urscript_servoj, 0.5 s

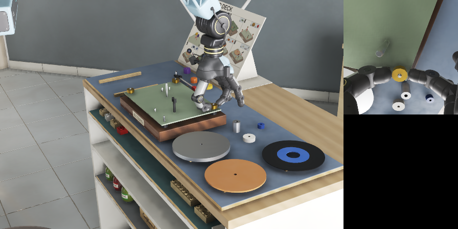R joints 29 66 25 91 -44 33 -6, 749 -143 75, 0 0 -100, 89 46 0, 26, tips 0 -27 158, 30 98 175, 0 22 160, -30 95 177. Torso joints 753. Base. Camera 290 -1661 795, 19 89 -42, 97 -22 -4
servoj([0.5060, 1.1489, 0.4281, 1.5945, -0.7703, 0.5787, -0.1125])
rq_move(212)
set_thumb([0.000, -0.027, 0.158])
set_index([0.030, 0.098, 0.175])
set_middle([0.000, 0.022, 0.160])
set_ring([-0.030, 0.095, 0.177])
set_torso([0.753])
set_base([0.000, 0.000, 0.0000])

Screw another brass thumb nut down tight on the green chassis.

servoj([0.5878, 1.1897, 0.5512, 1.5938, -0.9424, 0.6505, -0.6515])
rq_move(224)
set_thumb([0.000, -0.024, 0.157])
set_index([0.030, 0.124, 0.158])
set_middle([0.000, 0.020, 0.159])
set_ring([-0.030, 0.124, 0.157])
